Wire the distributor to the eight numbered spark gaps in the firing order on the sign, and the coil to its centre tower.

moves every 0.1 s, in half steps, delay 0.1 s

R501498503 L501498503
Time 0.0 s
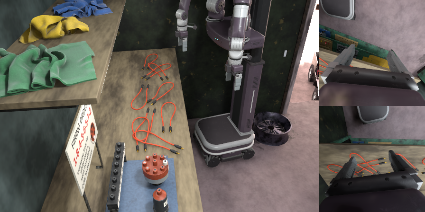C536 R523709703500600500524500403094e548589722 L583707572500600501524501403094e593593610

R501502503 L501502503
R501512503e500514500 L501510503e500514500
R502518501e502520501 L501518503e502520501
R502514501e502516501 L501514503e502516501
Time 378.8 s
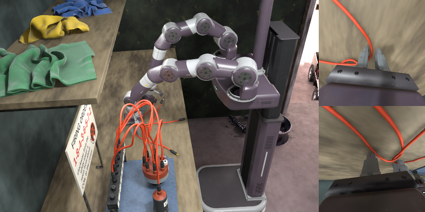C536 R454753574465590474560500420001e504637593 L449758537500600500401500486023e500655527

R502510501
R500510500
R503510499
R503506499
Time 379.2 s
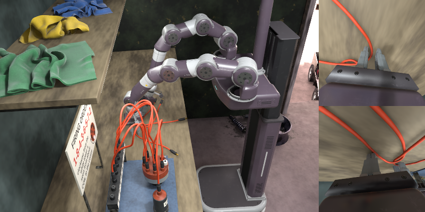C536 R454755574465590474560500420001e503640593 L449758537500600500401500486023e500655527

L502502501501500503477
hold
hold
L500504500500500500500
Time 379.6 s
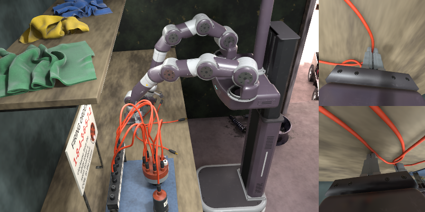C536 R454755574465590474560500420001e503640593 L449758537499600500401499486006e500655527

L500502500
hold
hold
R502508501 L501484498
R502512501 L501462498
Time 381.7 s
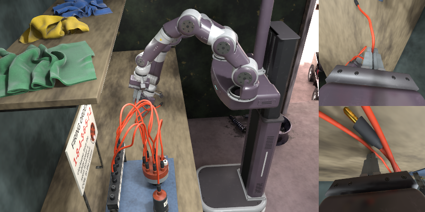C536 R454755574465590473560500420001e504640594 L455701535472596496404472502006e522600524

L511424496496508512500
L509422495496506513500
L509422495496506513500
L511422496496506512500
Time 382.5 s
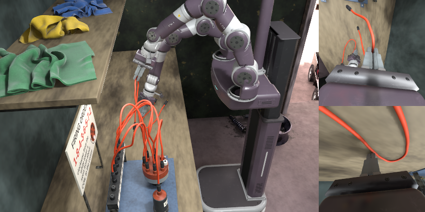C536 R454755574465590474560500420001e504640594 L459668533453588496412454514006e544582519

R504490502 L538432503500508509500
R505468503 L557446510503508504500
R507438504 L576482517507508495500
R516422503500498500500 L591520523511506487500
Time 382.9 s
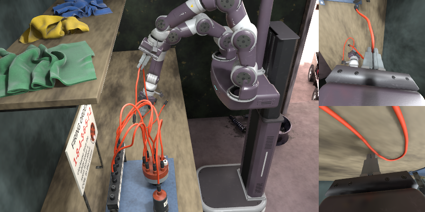C536 R454753574465590474560500420001e504637594 L467654534447585499416449519006e558577516

R532422502496496498500 L592544525510504485500
R551434501492494494540 L584556524508502484500
R568448498487490494540 L566560519507502486500
R580462497487490496540 L549560513505502489500
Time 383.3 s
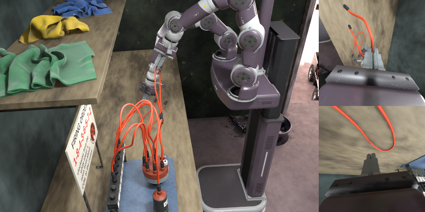C536 R461737574467590471562497422013e508622595 L485661539455589506413455518006e567575514

R587472496486490497539e540470518 L533562510504502493500e494500504
R589480495487490500500 L520564505e468508515
R589484497489490504500 L510564503e457508519
R587488496491490505500 L504560500
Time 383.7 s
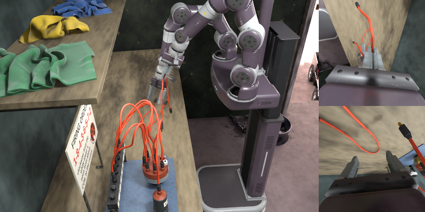C536 R478731574470587460567489427080e517614599 L492674541460591509411459518006e564576516

R589490497494490508500 L503544499
R589490497499490511500 L502526501
R586488498503490513500 L503514499500500500500
R580490497505488513500 L503512499
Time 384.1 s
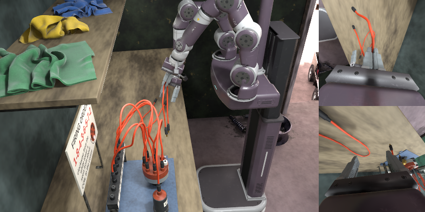C536 R496728573468583455573491432080e526612601 L492684541460591509410459518006e557579519

R562494497505488512500e542496496 L503512499
R543496499505490507500e531496495 L501512498502500501500
R522496500e517496497 L500510500
R507498499 L500510500
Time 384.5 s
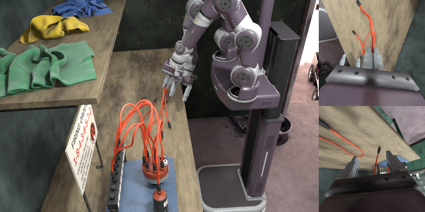C536 R509727573464582455578500437080e535610600 L492687541460591509410459518006e556580519

L500512500
L501512498
L503512499
R503498499 L503510499
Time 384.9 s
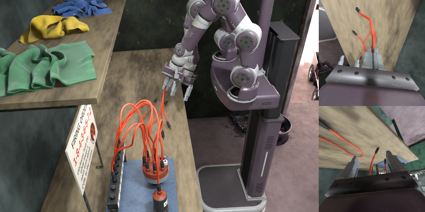C536 R510727573465582455578500438080e536610600 L492690541460591510411459518006e554582520

L503506499
hold
hold
hold
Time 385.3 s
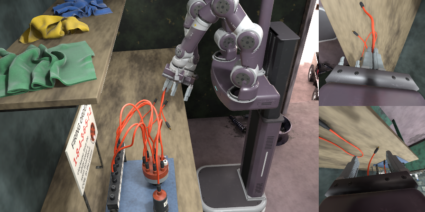C536 R510726573465582455578500438080e536610600 L492692541460591510411459518006e554583520

hold
hold
hold
hold
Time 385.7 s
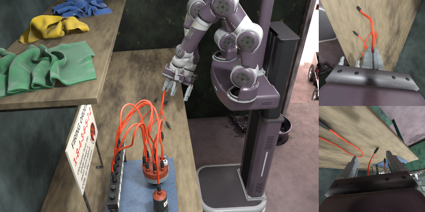C536 R510727573465582455578500438080e536610600 L492692541460591510410459518006e554583520

hold
hold
hold
hold
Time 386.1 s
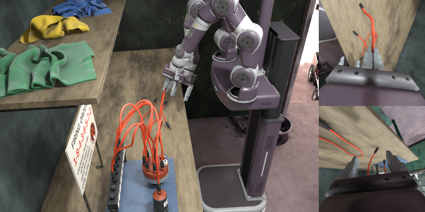C536 R510727573465582455578500438080e536610600 L492692541460591510410459518006e554583520

hold
hold
hold
hold
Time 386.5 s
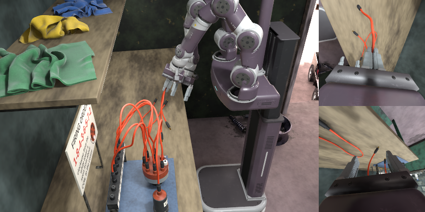C536 R510727573465582455578500438080e536610600 L492692541460591510410459518006e554583520

hold
hold
hold
hold
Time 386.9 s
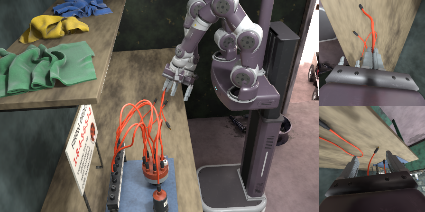C536 R510727573465582455578500438080e536610600 L492692541460591510410459518006e554583520

hold
hold
hold
hold
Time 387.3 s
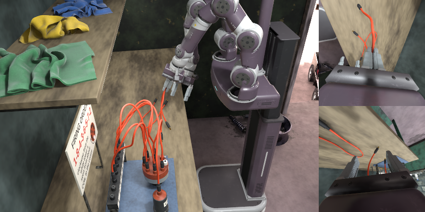C536 R510727573465582455578500438080e536610600 L492692541460591510410459518006e554583520

hold
hold
hold
hold
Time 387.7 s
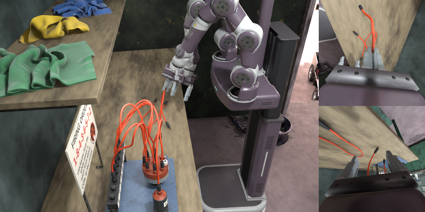C536 R510727573465582455578500438080e536610600 L492692541460591510410459518006e554583520

hold
hold
hold
hold
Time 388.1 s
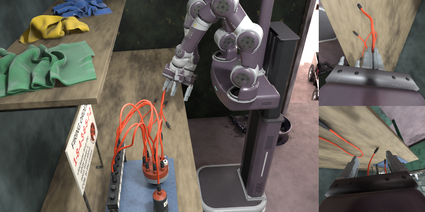C536 R510727573465582455578500438080e536610600 L492692541460591510410459518006e554583520

hold
hold
hold
hold
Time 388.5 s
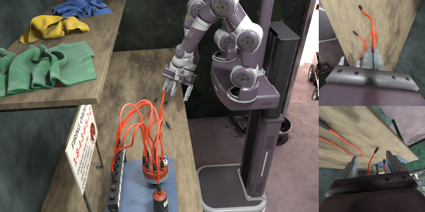C536 R510727573465582455578500438080e536610600 L492692541460591510410459518006e554583520

hold
hold
hold
hold
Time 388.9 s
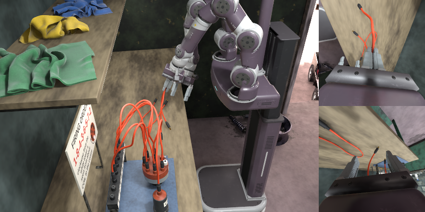C536 R510727573465582455578500438080e536610600 L492692541460591510410459518006e554583520

hold
hold
hold
hold
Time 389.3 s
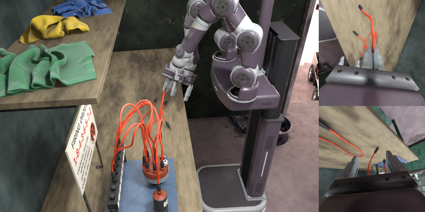C536 R510727573465582455578500438080e536610600 L492692541460591510410459518006e554583520

hold
hold
hold
hold
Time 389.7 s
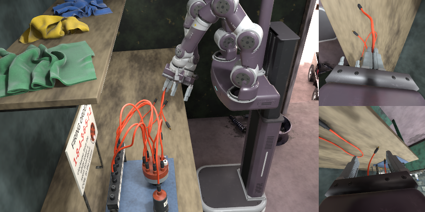C536 R510727573465582455578500438080e536610600 L492692541460591510410459518006e554583520

hold
hold
R500510487500498500480 L500494500
R496522471 L500488500
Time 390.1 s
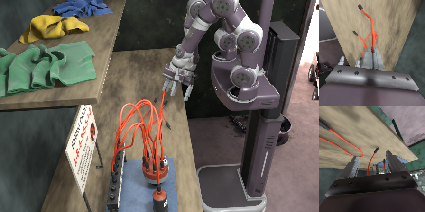C536 R510727573465582455578500438080e536610600 L492692541460591510410459518006e554583520

R491534455 L501488498
R490544444499498502500 L503488499501500498500
R491548437499500502500 L503488499
R490548439 L500488500
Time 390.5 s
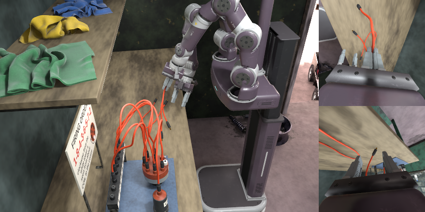C536 R508734565465582455579500439060e533617592 L492690541461591510410459518006e554581520

R493538452500502500500
R494526466 L502496501
R498514481499502502500
hold
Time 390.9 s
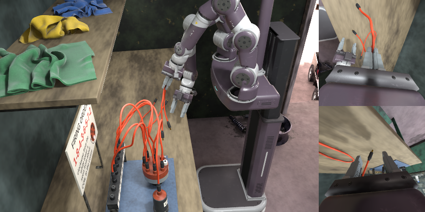C536 R506742554465582455579500438060e531626582 L492688541461592510410460518006e555581519

hold
hold
L503498499
hold
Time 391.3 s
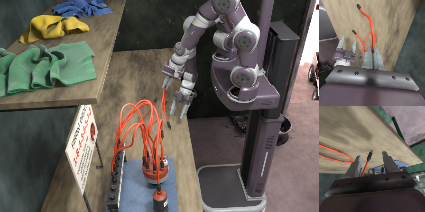C536 R506743553464582455578501438060e531627582 L492688541461592510410460518006e555581519

R500498500
hold
hold
hold
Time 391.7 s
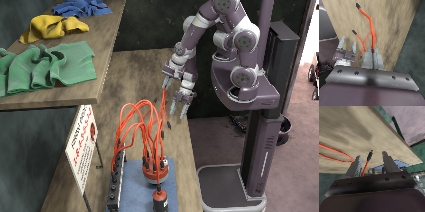C536 R506743553464582455578501438060e531627582 L492688541461592510410460518006e555581519

R495504497495502497474
R488508492487502494500
R481514484480502490500
R477516480476502486500
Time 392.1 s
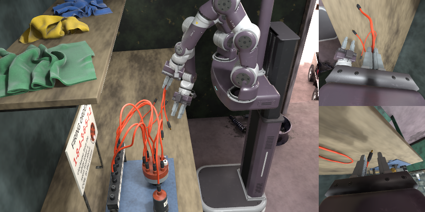C536 R504744552465581452578496437034e529628582 L492688541461591510410460518006e555581519

R475520479475502483500
R476520481478502482500
R478520482479500479500
R478518480481498480500
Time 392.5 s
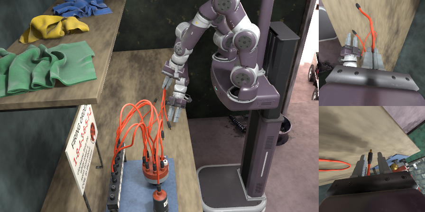C536 R499749548474575439575476438034e520636586 L492688541461592510410460518006e555581519

R483514485486496482500
R487508489491498487500
R494504495
R501500498498500499500
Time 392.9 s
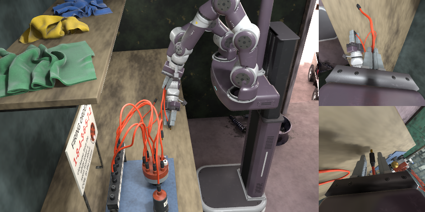C536 R495752545485571431571460443034e514642587 L492688541461592510410460518006e555580519

hold
R502498501
R502498501500500500466
hold
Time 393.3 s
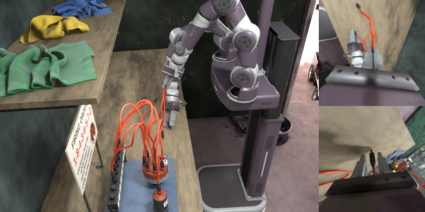C536 R495752544485571431571459443034e513643588 L492688541461592510410460518006e555580519

hold
hold
hold
hold
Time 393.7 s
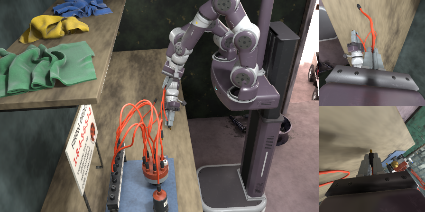C536 R495752544486571431571459443014e513643588 L492688541461592510410460518006e555581519

hold
hold
hold
hold
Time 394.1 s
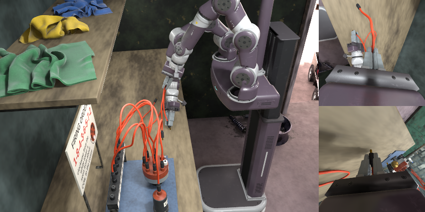C536 R495752544485571431571459443014e513643588 L492688541461592510410460518006e555581519

R504486506503496499500 L502510501
R505468516507494499500 L502520501
R506444525512492499500 L502526501
R509428531516488499500 L503528499
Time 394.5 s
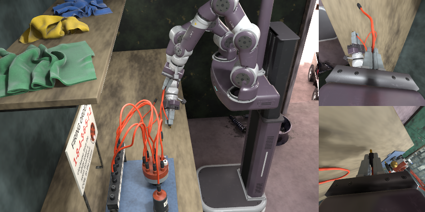C536 R495749546487572432572460444014e513639589 L492691541461592510410460518006e554582520

R511418537520486501500 L503524499
R512414539521486502500 L504520497
R510412538522488504500 L503516499
R506410537524488510500 L503516499499500502534
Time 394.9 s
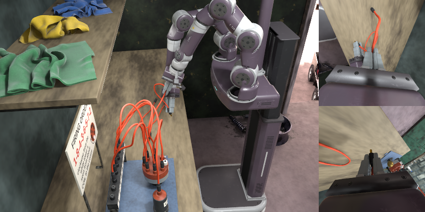C536 R497733554492580441577468445014e518619592 L492696541461592510410460518006e552586520

R504414529525488517500
R503422521525488521500 L504500497
R500430513523488525500 L512494490
R497436505523488527500 L520490477501500498500
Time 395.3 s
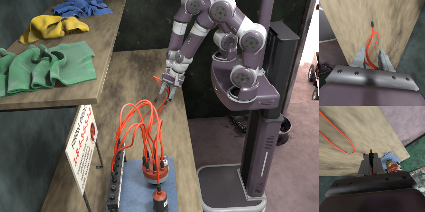C536 R497715560487588455584486448014e531600593 L492698541461591510410459518040e552589520

R495442497523490527500 L534492459501498498500
R493446492523492529500 L542504443502494501500
R493448483524492528500 L536526431506484501500
R493450479523494525500 L527546426512472499500
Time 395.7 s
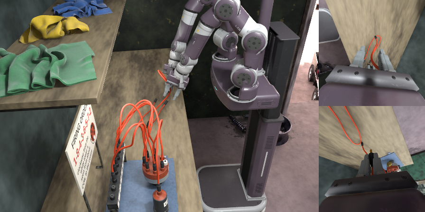C536 R496703560472591469588512454014e545591592 L498698533461591510410459516040e557586516

R490456475520496519500e521486493 L518552433514468498500e482530478
R491464473517496511500e517492493 L510550443517468497500e453520477
R494468472516498503500e514496494 L504542451518470495500e439516474
R495474473513500500500e510500494 L504538460518474495500e442518469
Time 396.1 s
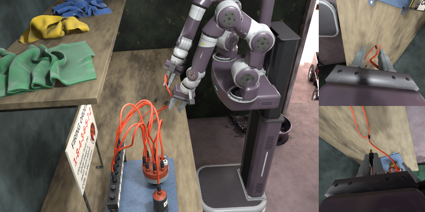C536 R494694556459589481586531460014e552586589 L503708519459591512409460492040e553592511

R496478476511502496500 L504532464519474494500
R499478475509502491500 L506530465521474495500
R500476473507502486500 L505528467522474495500
R499476470504502482500 L506528470523472494500
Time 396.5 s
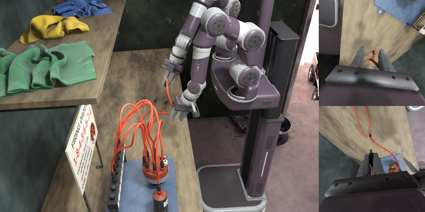C536 R493689550462592490587532462014e552585586 L504715511460590518411467469040e541596503

R502476470500502478500 L505526471523472494500
R503476470496502476500 L505524471523474494500
R503480475493500479500 L506522474525474494500
R503484481492500485500 L507520477525474494540
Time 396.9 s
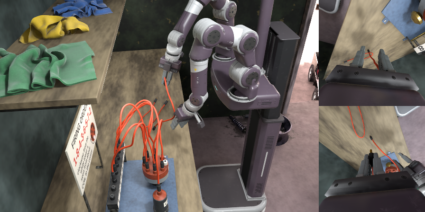C536 R493684544476597492590519461014e548585582 L504721505460588526418479447040e534601492

R504488488494500490500 L504516478523474494500
L503514479522476495500
L503510484520480496500
R501498503 L504506488514484498500
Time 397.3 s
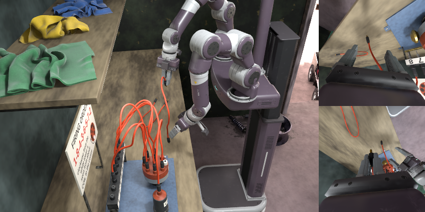C536 R493682540485598488592510461014e547585582 L505725500458584534429494430080e531607481

L504502493507490499500
L503498499503496499500
hold
hold
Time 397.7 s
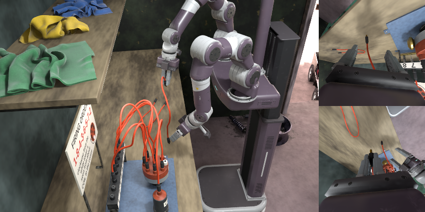C536 R493682540484598488592510461014e546585582 L505726498456582537435500424080e531610476

hold
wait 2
R503498504 L501498503
R504498504 L500498504
hold
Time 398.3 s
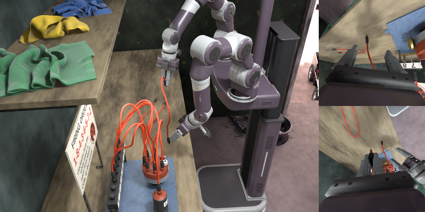C536 R493682540484598488592510461014e547585582 L505726498457582537435500424080e531610476

hold
L503500504500500500465
L499512511503500499500
L495528520508500497500
